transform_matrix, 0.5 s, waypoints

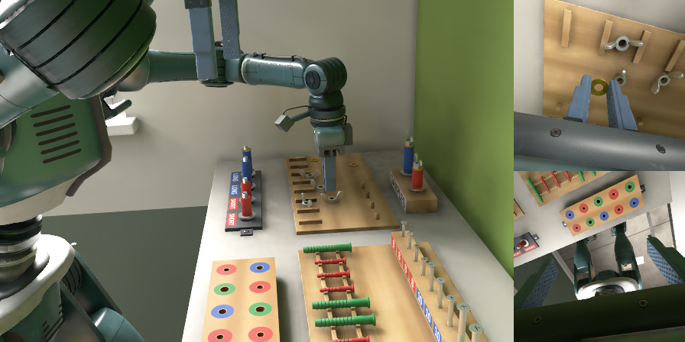R 349 -50 1229, 0 0 -100, 0 -100 0, 110. L 447 325 917, 1 0 -100, -18 98 0, 20. Base. Camera 512 -681 1333, -19 92 -36, 98 18 -7
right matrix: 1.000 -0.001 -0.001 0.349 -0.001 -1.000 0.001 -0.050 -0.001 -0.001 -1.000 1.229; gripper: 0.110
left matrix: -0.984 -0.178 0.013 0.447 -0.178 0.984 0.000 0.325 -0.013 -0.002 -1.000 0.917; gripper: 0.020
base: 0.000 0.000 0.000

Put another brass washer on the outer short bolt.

right matrix: 1.000 0.000 0.000 0.349 0.000 -1.000 0.001 -0.050 0.000 -0.001 -1.000 1.228
left matrix: -0.986 -0.166 -0.001 0.331 -0.166 0.986 0.001 0.292 0.001 0.001 -1.000 0.942; gripper: 0.000
base: -0.001 0.000 0.000
